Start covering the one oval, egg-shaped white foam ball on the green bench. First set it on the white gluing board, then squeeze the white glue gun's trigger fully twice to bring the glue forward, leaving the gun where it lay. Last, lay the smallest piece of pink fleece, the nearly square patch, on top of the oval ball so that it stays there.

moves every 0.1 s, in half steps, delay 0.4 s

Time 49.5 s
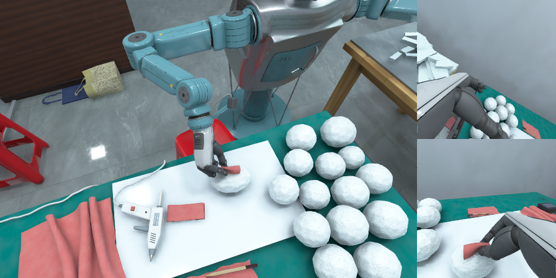C556 R505641320552584484460507409000t509535625i517549625m506545565e444609408 L625577358427538444433470568096t515512623i521394624m504394625e694598426

Rt506477500i498533501m500499508
Rt504476499i498533499m500500506
Rt501485499i499520498m500500502
Rt500494499i500508498m500500502
Rt500499500
hold
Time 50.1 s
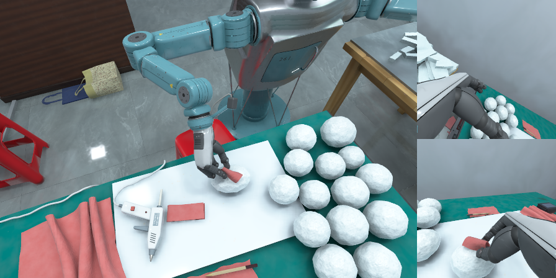C556 R505641320552584484460507409015t514524625i515565628m506544570e444609408 L625577358427538444433470568096t515512623i521394624m504394625e694598426

hold
R500498500
R494486501
R488470503
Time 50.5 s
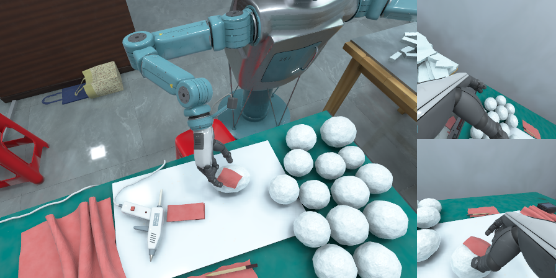C556 R505641320552584484460507409038t515510624i515584625m506543574e444609408 L625577358427538444433470568096t515512623i521394624m504394625e694598427

R483454506498500500500
R481444507494500501500
R481442507488500501500
R483444508482500502500e495514522 Le498500500
R485450508480500503500 Le501496506
